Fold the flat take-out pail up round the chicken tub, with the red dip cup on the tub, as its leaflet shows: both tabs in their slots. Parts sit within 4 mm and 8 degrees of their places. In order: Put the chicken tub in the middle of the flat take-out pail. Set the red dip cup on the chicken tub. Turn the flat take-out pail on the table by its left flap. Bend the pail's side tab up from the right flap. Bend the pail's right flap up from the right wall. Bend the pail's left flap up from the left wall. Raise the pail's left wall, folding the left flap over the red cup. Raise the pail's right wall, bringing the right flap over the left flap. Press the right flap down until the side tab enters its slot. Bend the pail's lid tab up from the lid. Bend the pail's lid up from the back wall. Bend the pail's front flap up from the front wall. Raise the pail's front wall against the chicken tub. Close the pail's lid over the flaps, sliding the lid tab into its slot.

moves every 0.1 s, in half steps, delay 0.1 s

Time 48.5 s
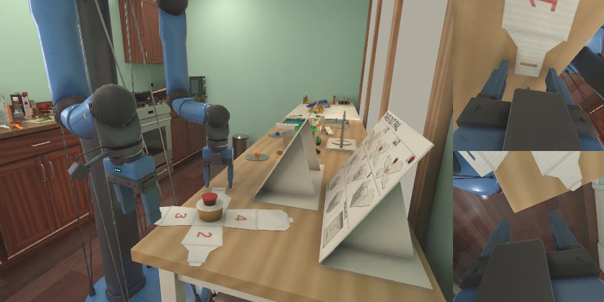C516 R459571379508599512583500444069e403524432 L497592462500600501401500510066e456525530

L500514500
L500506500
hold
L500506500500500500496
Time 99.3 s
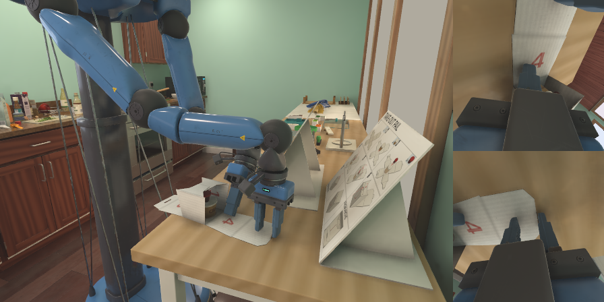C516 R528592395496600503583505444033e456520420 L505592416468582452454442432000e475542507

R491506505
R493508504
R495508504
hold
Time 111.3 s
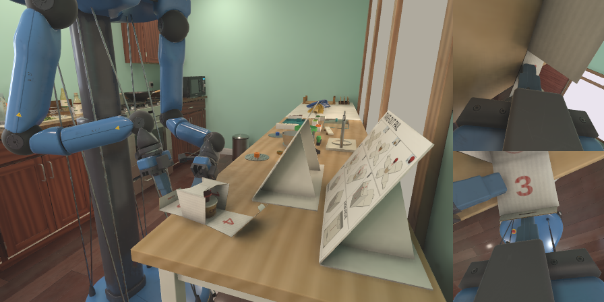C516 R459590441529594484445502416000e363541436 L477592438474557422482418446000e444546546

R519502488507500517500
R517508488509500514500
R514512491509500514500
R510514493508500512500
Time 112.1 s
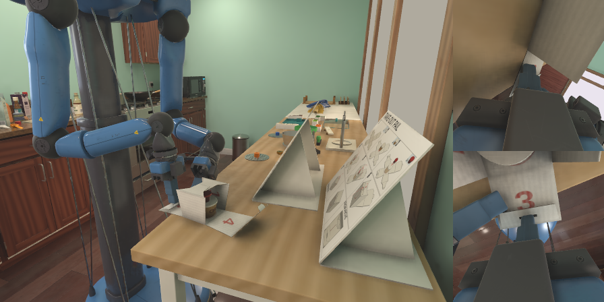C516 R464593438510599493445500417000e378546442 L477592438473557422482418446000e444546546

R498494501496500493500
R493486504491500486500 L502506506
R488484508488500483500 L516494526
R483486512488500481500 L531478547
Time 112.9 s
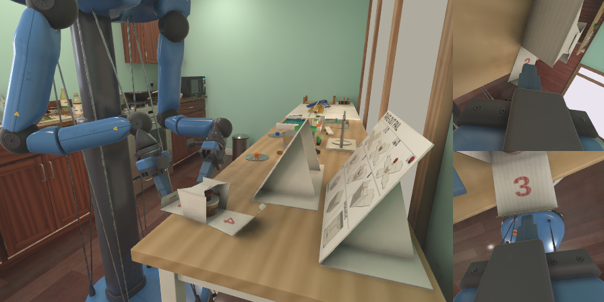C516 R458590441535592484446506416000e361540436 L484579446473560424479420444000e441545545

R506536494487502491500 L535434451521520487500
R512538492487506498500 L547458435528528483500
R511524495492504500500 L553474427531530480500
L555480427533532477500
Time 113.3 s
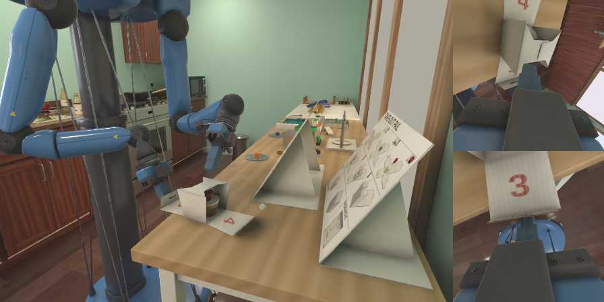C516 R460598440539589475444501417000e360540431 L493567435469575441461434437000e457547529

L555484428533532477500
L552492432531530480500
L540518446524524484500
L528548462517518486500
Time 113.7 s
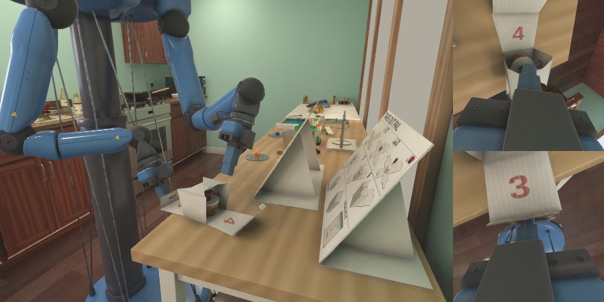C516 R460598440539588474444501417000e361540431 L505565419471590469436457436000e477539501

L518568478510510491500
L512578490505504496500
L506590498501502497500
L502592499
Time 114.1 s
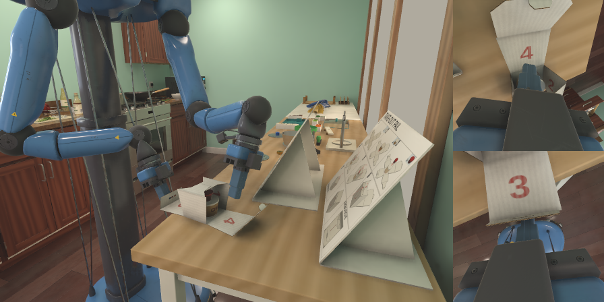C516 R460598440539589475444501417000e361540431 L508581414473594478430466438000e480535493

L498558501
hold
hold
hold
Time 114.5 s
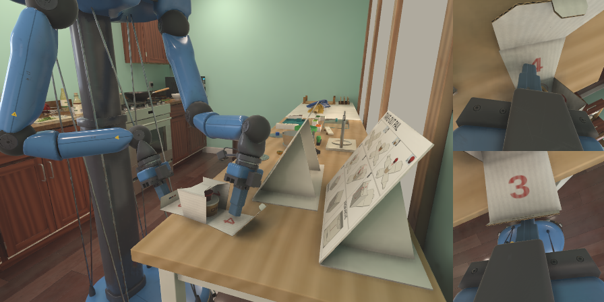C516 R460598440539589475444501417000e361540431 L508591414474594478429466438000e480535494

L501502502
hold
L503504501
L505508503
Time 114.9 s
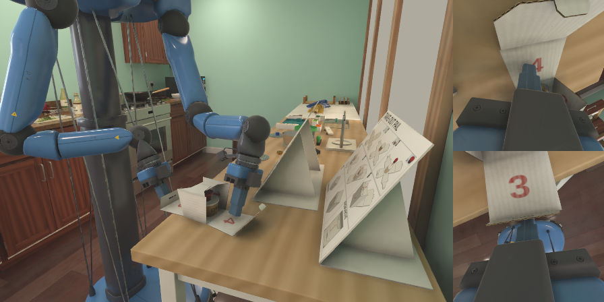C516 R460598440539589475444501417000e361540431 L509591414474594478430466438000e480536494

R504492499497500499500 L505512503
R511476496495500497500 L503512501
R517462495494500495500 L501510502
R520452492496500493500
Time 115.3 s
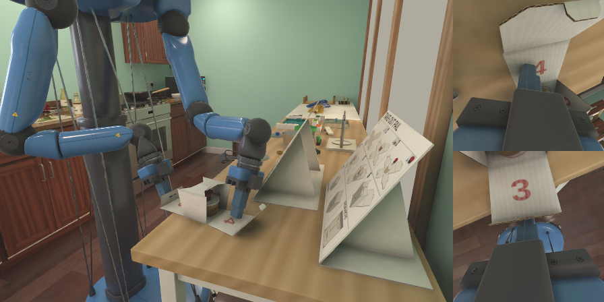C516 R461595440540587472444499417000e362540431 L509593415474594477429466438000e480535494

R523452487495500491500
R528454483495500491500
R531458480496500493500
R535464477494500494500
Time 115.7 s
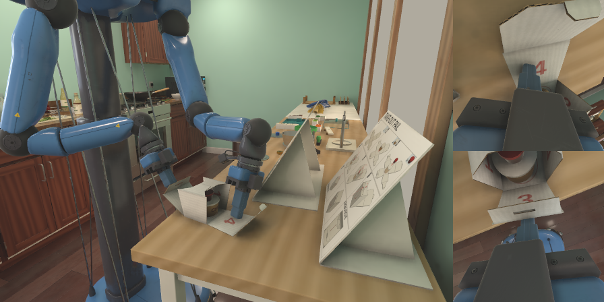C516 R466584437545584470445500417000e363541432 L510593414474594477429466438000e480536494

R540470473493500492500
R544478472493500492500
R533482477496500493500
R514484491
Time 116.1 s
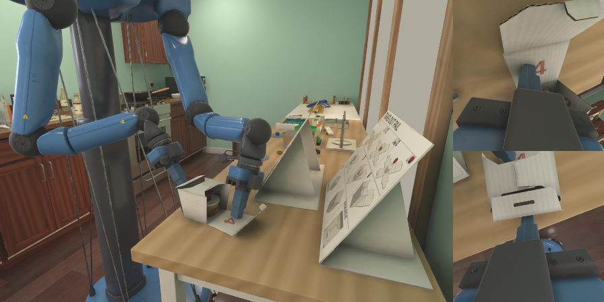C516 R475578431550580466445499417000e367543436 L510593415474594477429466438000e480536494

R504486499499500498500
R502488499
R505490496
R508490493
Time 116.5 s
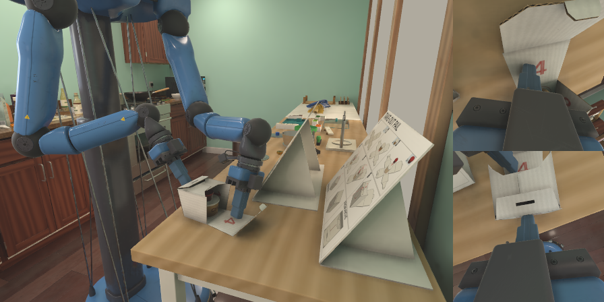C516 R476575431551579466445500417000e368543437 L510593414474594477429466438000e480536494

R510494493
R509498495
R505500496
hold
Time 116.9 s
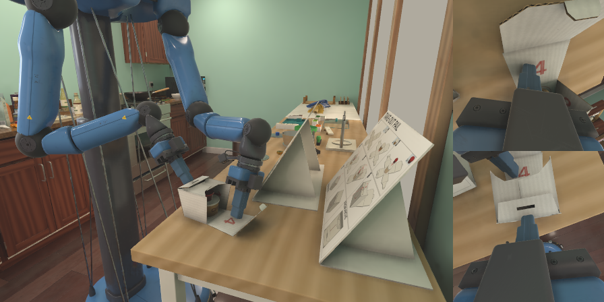C516 R477574430551579466445500417000e370544438 L510593414475594477429466438000e480536494

hold
L507470508
L518434509501498502500
R502502499 L535420483500490500500
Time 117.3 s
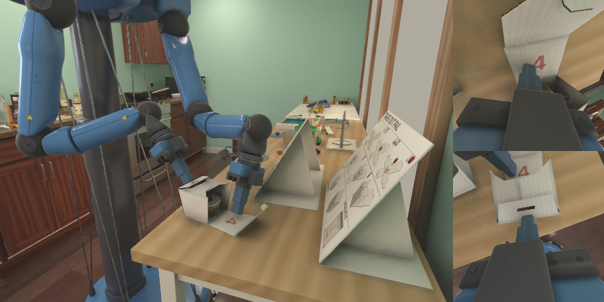C516 R478574429551579466445500417000e370544438 L511588416474594477430466438000e480536495

L549424456500484500500
L560436437500480500500
L568456429500478500500
L569486431500478500500
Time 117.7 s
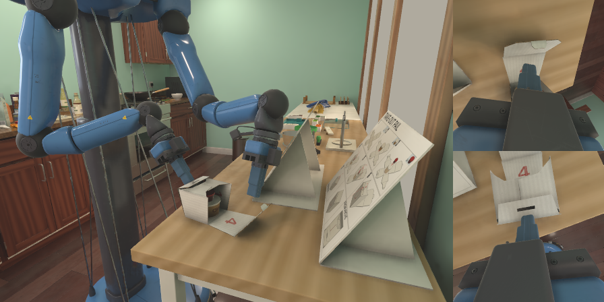C516 R478574429551579466445500417000e370544438 L522573405478594474438466429000e488529487

L564514436500478500500
L538552461500486500500
L510584491499494498500
L492588507
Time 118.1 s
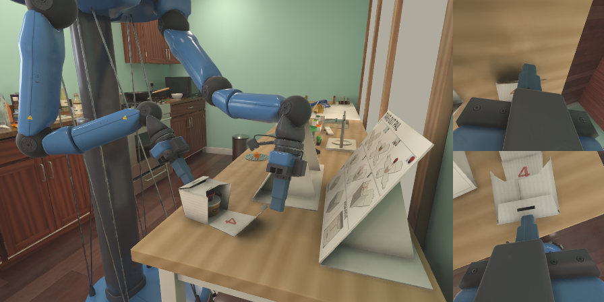C516 R478574429551579466445500417000e370544438 L533580394480594472448466422000e497514475

L488568508
L492538507
L497512503
hold
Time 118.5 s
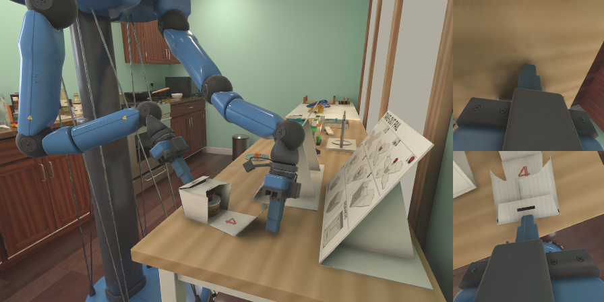C516 R478574429551579466445500417000e370544438 L531592396481594471448466422000e497513474

L500502500
hold
hold
L486498509505502509500
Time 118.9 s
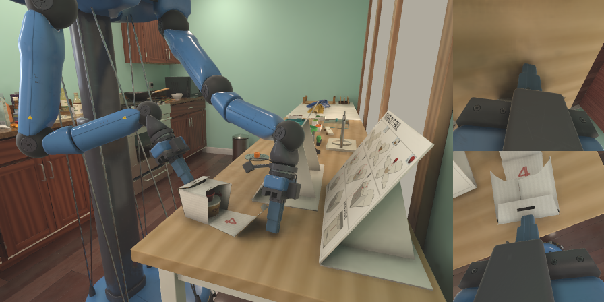C516 R478574429551579466445500417000e370544438 L531592395481594471448466422000e497513474

L472496517511502515500
L469496520512500517500
L469496522512500517500
L469496522511500515500
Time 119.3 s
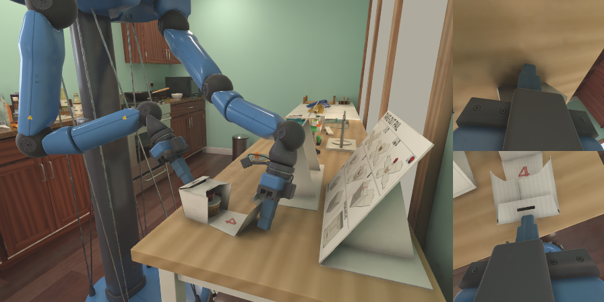C516 R478574429551579466445500417000e370544438 L525592399471593478451466420000e498512473

L470494520508500512500
L478494515505500509500
L488494508504500505500
L495490504
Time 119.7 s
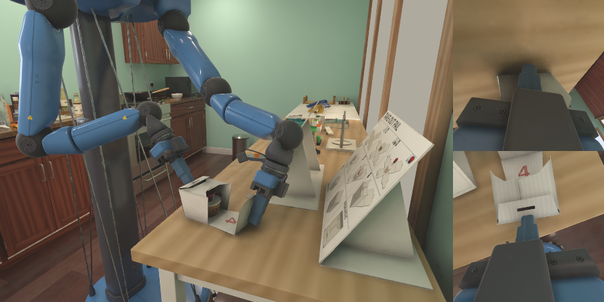C516 R478574429551579466445500417000e370544438 L520590403463591483454466418000e496515475

L496484501497500499500
L493476504492500494500
L488464508489500493500
L483460514482498497500
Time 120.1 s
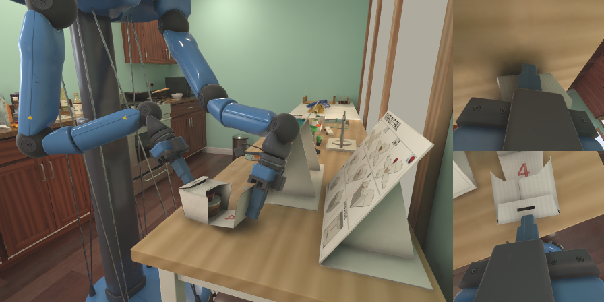C516 R478574429551579466445500417000e370544438 L518586404466592480453465419000e493520479

L479460515477498501500
L478464517475498501500
L474466516474498504500
L470470518473498506500
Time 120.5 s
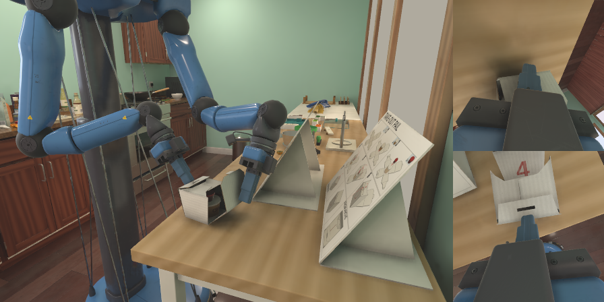C516 R478574429551579466445500417000e370544438 L514577407467587464454452425000e486531490

L470472520474500504500
L469474522478500505500
L465476523483500505500
L465480523
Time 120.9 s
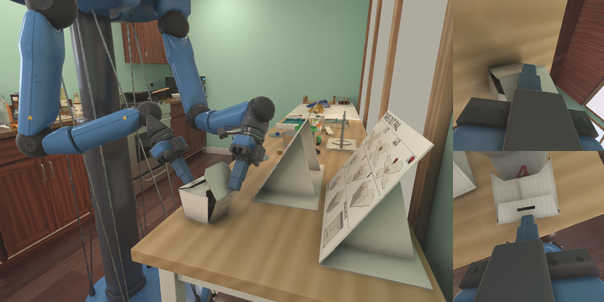C516 R478574429551579466445500417000e370544438 L507571412465578448457438435000e479539502

L467482521
L479490513
hold
hold
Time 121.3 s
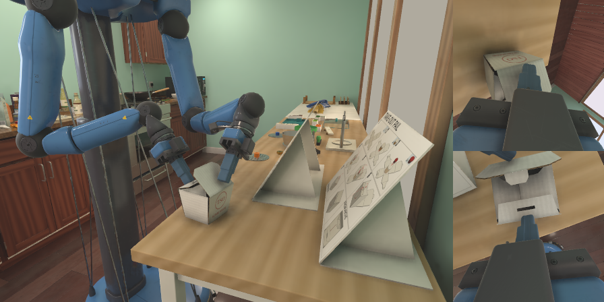C516 R478574429551579466445500417000e370544438 L501567416464577447457436436000e474542507

hold
hold
hold
L495502504
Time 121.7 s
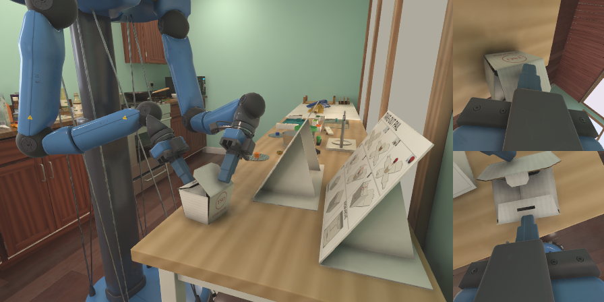C516 R478574429551579466445500417000e370544438 L501568415464577447457436436000e474542507

L488506508
L486508509
L488508508
L493506504500498500500
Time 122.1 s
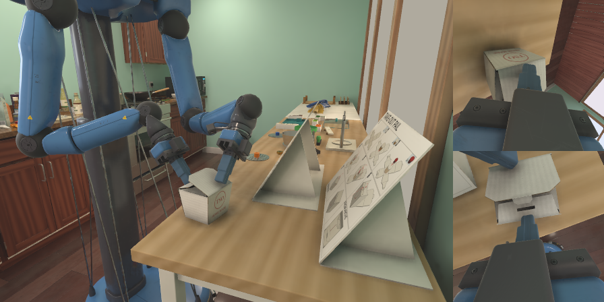C516 R478574429551579466445500417000e370544438 L499569417464577447457436436000e473543509

hold
hold
L498504501
L498506501
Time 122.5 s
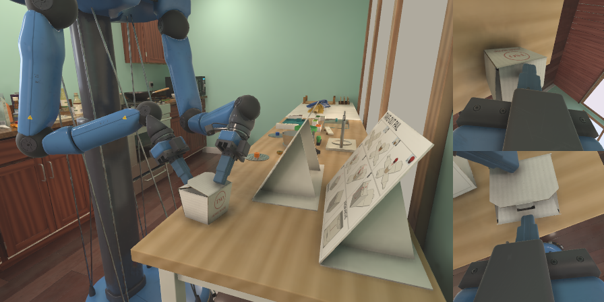C516 R478574429551579466445500417000e370544438 L498569417464577447458436436000e472543510

L496508501
L499506503
L498504501
hold
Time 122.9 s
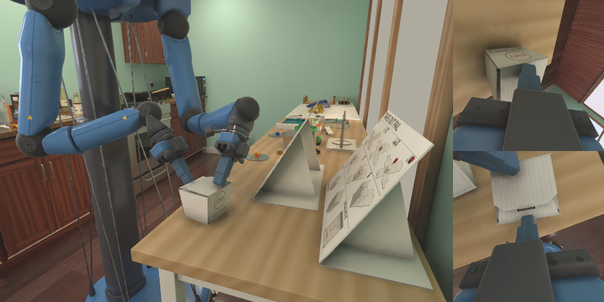C516 R478574429551579466445500417000e370544438 L498571418464577446458436436000e471543511

hold
L500496500
L500492500
hold
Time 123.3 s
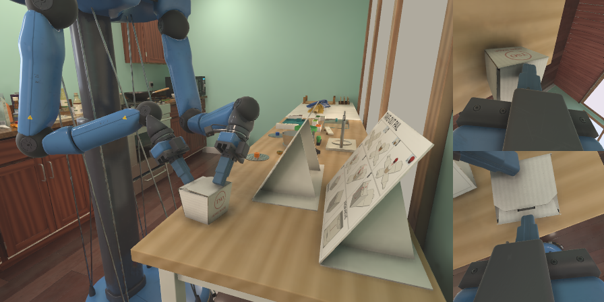C516 R478574429551579466445500417000e370544438 L498570418464577447458436436000e471543511

L500496500
hold
hold
R490482507500500500510 L504476507500500500508
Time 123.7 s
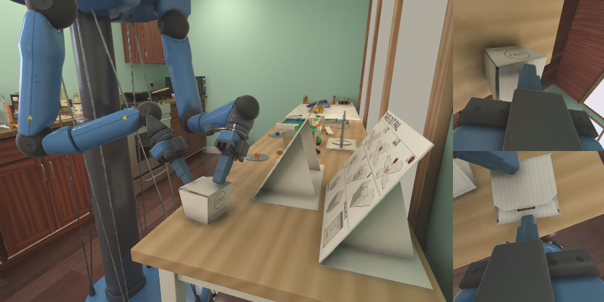C516 R478574429551579466445500417000e370544438 L498569418464577447458436436000e471543511

R478460515500500500540 L511450515500500500538
R474438518500500500540 L518432524
R476428516500500500540 L520422530500502500540
R486454510500500500540 L523418533500502500540
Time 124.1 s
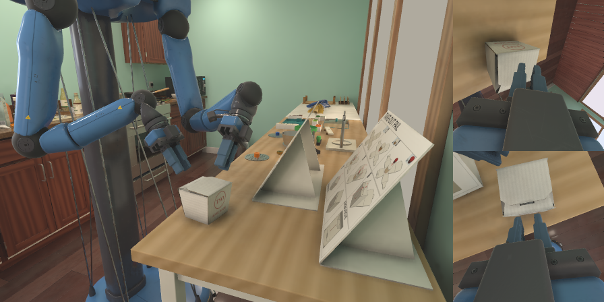C516 R473564432552579466445500417028e369543436 L501558422464577446458436436020e473543510

R497486503500500500535 L520424531501500502540
L514454519501500502528
hold
hold
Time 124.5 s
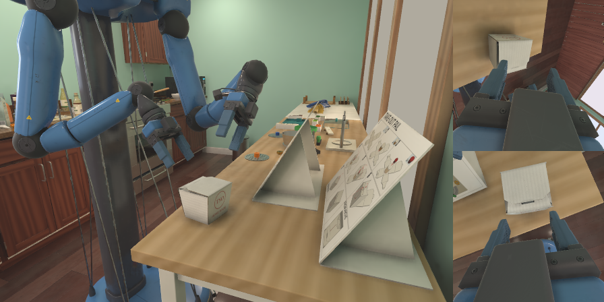C516 R472560433552579466445500417070e370543436 L504545427464576447458436436070e478541508

hold
hold
hold
hold
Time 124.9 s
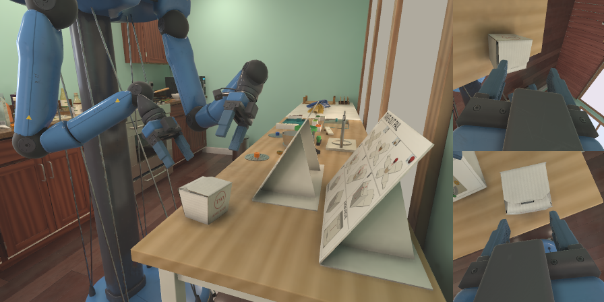C516 R472560433552579466445500417070e370543436 L504545427464576447458436436070e478541508

hold
hold
hold
hold
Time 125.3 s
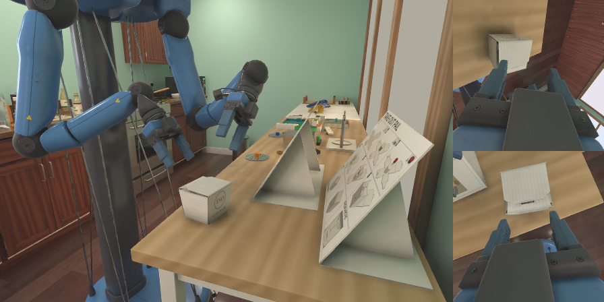C516 R472560433552579466445500417070e370543436 L504545427464576447458436436070e478541508

hold
hold
hold
hold
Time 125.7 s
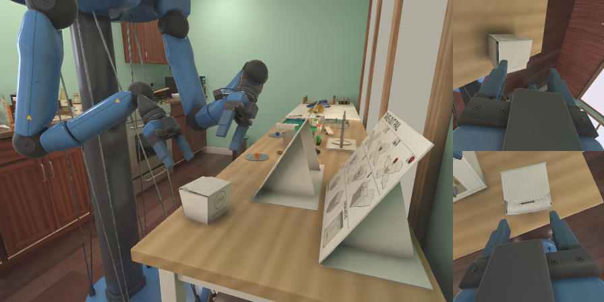C516 R472560433552579466445500417070e370543436 L504545427464576447458436436070e478541508

hold
hold
hold
hold
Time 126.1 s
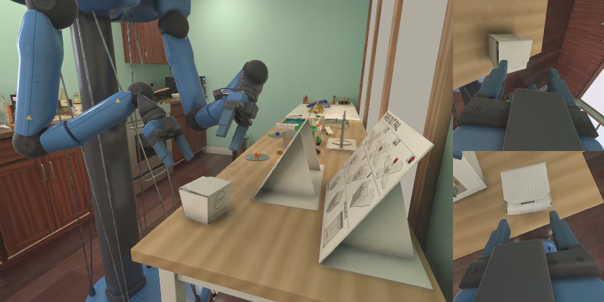C516 R472560433552579466445500417070e370543436 L504545427464576447458436436070e478541508

done
